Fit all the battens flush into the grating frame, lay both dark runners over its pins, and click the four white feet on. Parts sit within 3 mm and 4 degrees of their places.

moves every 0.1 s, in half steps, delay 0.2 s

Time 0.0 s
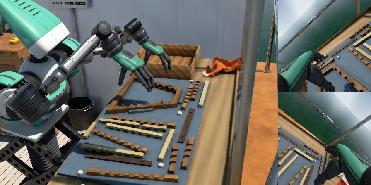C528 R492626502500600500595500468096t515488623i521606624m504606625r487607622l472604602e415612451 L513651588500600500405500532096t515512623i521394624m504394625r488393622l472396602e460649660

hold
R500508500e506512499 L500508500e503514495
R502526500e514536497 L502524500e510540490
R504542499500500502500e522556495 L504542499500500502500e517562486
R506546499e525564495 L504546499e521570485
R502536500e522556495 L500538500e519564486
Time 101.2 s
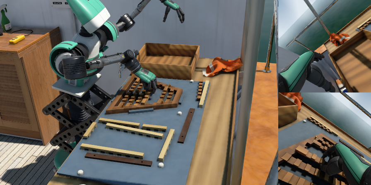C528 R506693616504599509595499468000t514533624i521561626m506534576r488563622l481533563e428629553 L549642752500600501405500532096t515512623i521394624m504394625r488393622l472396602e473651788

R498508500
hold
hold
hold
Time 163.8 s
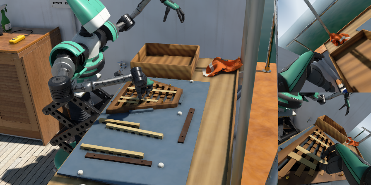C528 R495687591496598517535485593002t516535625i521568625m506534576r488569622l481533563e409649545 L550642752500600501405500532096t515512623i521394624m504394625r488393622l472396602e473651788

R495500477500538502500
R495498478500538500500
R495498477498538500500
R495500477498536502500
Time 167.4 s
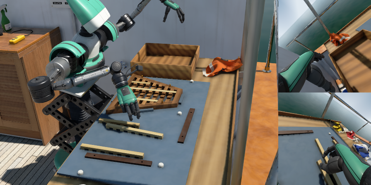C528 R489686546516599501525497403002t516535625i521568625m506534576r488569622l481533563e393649546 L550642752500600501405500532096t515512623i521394624m504394625r488393622l472396602e472651788

R497498478502536500500
R497500478502536502500
R495500477502538502500
R495500478502536502500
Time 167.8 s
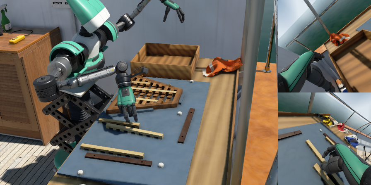C528 R488686541516599498497499400002t516535625i521568625m506534576r488569622l481533563e399648545 L550642752500600501405500532096t515512623i521394624m504394625r488393622l472396602e473651788

R498502480502534500500
R498508482500530500500
R497522486500520500500
R498532492500510500500
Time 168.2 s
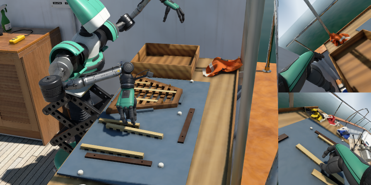C528 R487687536515599496471500404002t516535625i521568625m506534576r488569622l481533563e404649545 L550642752500600501405500532096t515512623i521394624m504394625r488393622l472396602e473651788

R500522498
hold
hold
hold
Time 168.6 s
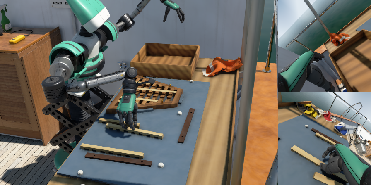C528 R487691535514599495465500406002t516535625i521568625m506534576r488569622l481533563e405650545 L549642752500600501405500532096t515512623i521394624m504394625r488393622l472396602e473651788

hold
Rt499498499
Rt499496499
hold
Rt499497500
hold
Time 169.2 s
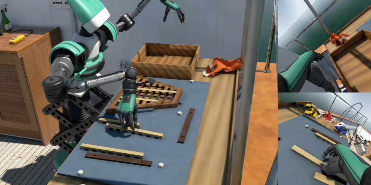C528 R487691535514599495465500406004t516532624i521568625m506534576r488569622l481533563e405650545 L549642752500600501405500532096t515512623i521394624m504394625r488393622l472396602e473651788

hold
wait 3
R498512500502500502500
R498524500
R500528500
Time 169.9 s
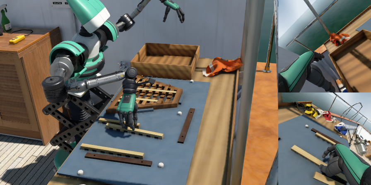C528 R487692535514599496465501406006t515530624i521568625m506534576r488569622l481533563e405650545 L549642752500600501405500532096t515512623i521394624m504394625r488393622l472396602e473651788

R500524500
R500514502
hold
hold
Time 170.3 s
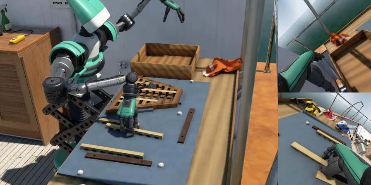C528 R487697535513599496465501406006t515530624i521568625m506534576r488569622l481533563e405651545 L550642752500600501405500532096t515512623i521394624m504394625r488393622l472396602e473651788

hold
Rt500502500i500492500r500492500
hold
Rt500502500i500494500
Rt500502500i500497500
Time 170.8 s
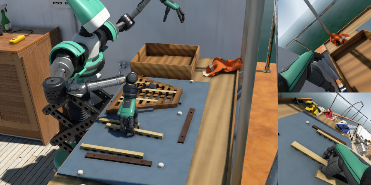C528 R487697535513599496465501406002t515531624i521563625m506534576r488563622l481533563e405651545 L550642752500600501405500532096t515512623i521394624m504394625r488393622l472396602e473651788

Rt500504500i500496500
Rt500505499i500495499
Rt500506499i500494499
Rt500507498i500494498
Rt500508498i500494497
Rt500509497i500495497
hold
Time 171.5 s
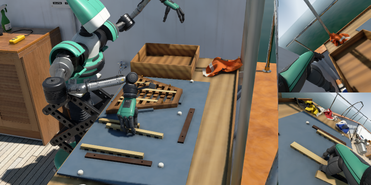C528 R487697535513599496465501406001t515532625i521561626m506534576r488562622l481533563e405651545 L549642752500600501405500532096t515512623i521394624m504394625r488393622l472396602e473651788

hold
R500484500
R500466500
R500458500
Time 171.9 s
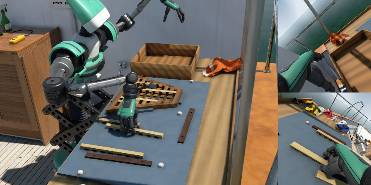C528 R487696535513599496465501406000t515533624i522562625m506534576r487562622l481533563e405651545 L550642752500600501405500532096t515512623i521394624m504394625r488393622l472396602e473651788

R500456502
R503454514e508484500
R507456531
R515472562500498498500e529482502
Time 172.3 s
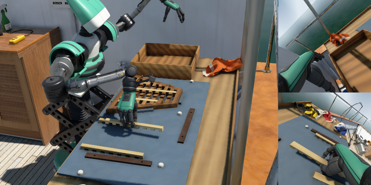C528 R487687536513599496465501406000t515533624i522562625m506534576r487562622l481533563e406648545 L549642752500600501405500532096t515512623i521394624m504394625r488393622l472396602e473651788

R522490587e542470505
R525498597500498500500e549458508
R525498599500496498500e556454515
R525500599e561460518
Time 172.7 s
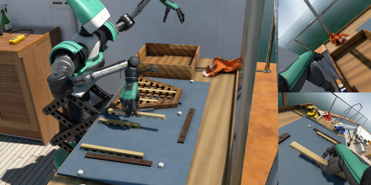C528 R491683552514599496466501406000t515533624i522562625m506534576r487562622l481533563e414642546 L550642752500600501405500532096t515512623i521394624m504394625r488393622l472396602e472650788

R527498597500498498500e567460525
R525500599500496500500e569462528 Le505506497
R525498599500496498500e567454539
R525498599502496498500e566442550
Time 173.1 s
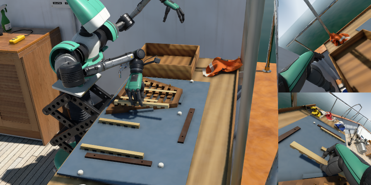C528 R497683574515599495468500405000t515533624i522562625m506534576r487562622l481533563e428633552 L549642752500600501405500532096t515512623i521394624m504394625r488393622l472396602e472651788

R525498599e564434560
R525498599502498500500e562434571
R525496597500496498500e556432580
R523500589e548440582
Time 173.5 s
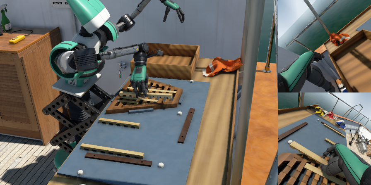C528 R502683596516599495470501405000t515533624i522562625m506534576r487562622l481533563e443620564 L550642752500600501405500532096t515512623i521394624m504394625r488393622l472396602e473651788

R518504576e538454576
R512516549502498500500e524470554
R507526521e514492526
R501518504
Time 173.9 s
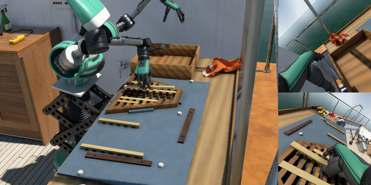C528 R506685612517598495471500404000t515533624i522562625m506534576r487562622l481533563e451610580 L550642752500600501405500532096t515512623i521394624m504394625r488393622l472396602e473651788

hold
hold
hold
R500500500
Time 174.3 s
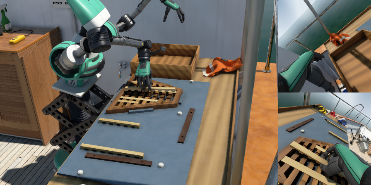C528 R506688612517598496472501404000t515533624i522562625m506534576r487562622l481533563e452610581 L550642752500600501405500532096t515512623i521394624m504394625r488393622l472396602e473651788

hold
hold
R500500500
hold
hold
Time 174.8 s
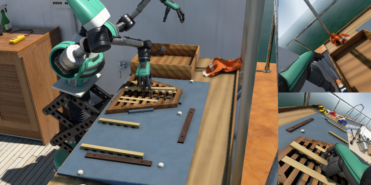C528 R506688612517598496472501404000t515533624i522562625m506534576r487562622l481533563e452610581 L550642752500600501405500532096t515512623i521394624m504394625r488393622l472396602e473651788

hold
R500502502
R501506504502502502500
R501508504503502504500
R501506504503500504500
R500506502
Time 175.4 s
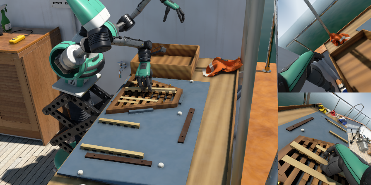C528 R506689613516599497471501404000t515533624i522562625m506534576r487562622l481533563e453611581 L550642752500600501405500532096t515512623i521394624m504394625r488393622l472396602e473651788

R500506502
R500506500
R500506500
R498506500
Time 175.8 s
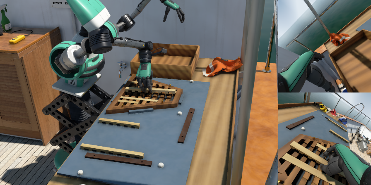C528 R507691613515599497471502404000t515533624i522562625m506534576r487562622l481533563e454612581 L549642752500600501405500532096t515512623i521394624m504394625r488393622l472396602e473651788

R498504500
R500504500
R500504500
hold
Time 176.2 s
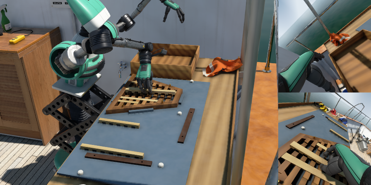C528 R506692613515599497471502404000t515533624i522562625m506534576r487562622l481533563e454613581 L550642752500600501405500532096t515512623i521394624m504394625r488393622l472396602e473651788

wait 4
R498498500
hold
hold
R500498500
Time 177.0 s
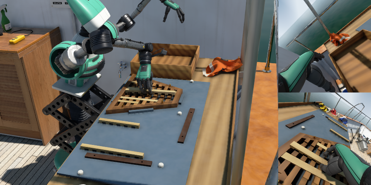C528 R506692613515599497471502404000t515533624i522562625m506534576r487562622l481533563e454613581 L550642752500600501405500532096t515512623i521394624m504394625r488393622l472396602e473651788

hold
Rt500496500i500507500r500506500
Rt501494500i500511499r500511500
Rt501492500r500511500
Rt500497500i500505500r500503500
Rt500502500i500499501r500497499
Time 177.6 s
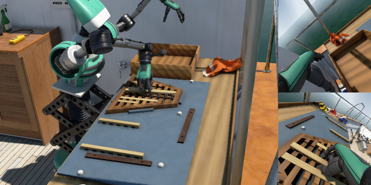C528 R506692613515599497471502404010t515528624i522571624m506534576r487572622l481533563e454613581 L550642752500600501405500532096t515512623i521394624m504394625r488393622l472396602e473651788

Ri499497501
Ri499497501
hold
Ri500499500
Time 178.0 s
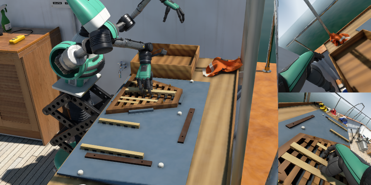C528 R506692613515599497471502404008t516529624i521570625m506534576r487570621l481533563e454613581 L550642752500600501405500532096t515512623i521394624m504394625r488393622l472396602e473651788

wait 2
R502482500
R511468496498500500500
R537474482495500503500
R563490468493500506500e524508526
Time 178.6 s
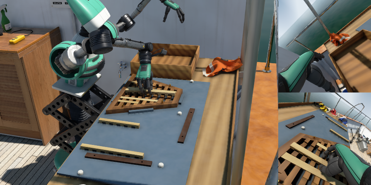C528 R507689613515599497471502404007t516529624i521569625m506534576r487569621l481533563e454612581 L550642752500600501405500532096t515512623i521394624m504394625r488393622l472396602e473651788

R582498460489500508500
R589500457489498506500
R587502457489498506500
R584500460489500506500
